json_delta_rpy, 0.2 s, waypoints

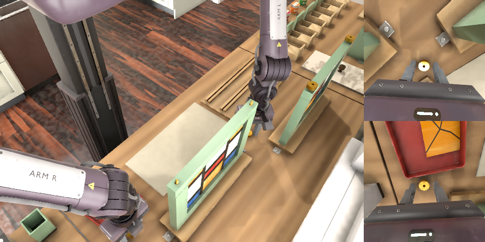R 366 -238 27, 0 0 -100, 0 100 0, 44. L 425 253 18, 0 0 -100, -70 -71 0, 42. Base. Camera 615 -325 766, -41 48 -77, 76 65 0

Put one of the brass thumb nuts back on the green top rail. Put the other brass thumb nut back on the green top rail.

{"right": {"position": {"x": 0.3, "y": -0.6, "z": -10.7}, "rotation": {"roll": -0.1, "pitch": -0.2, "yaw": 0.1}}, "left": {"position": {"x": 0.2, "y": -0.2, "z": -2.7}, "rotation": {"roll": 0.0, "pitch": -0.1, "yaw": 0.0}}, "base": {"forward": -0.1, "left": 0.1, "turn_left": 0.0}}
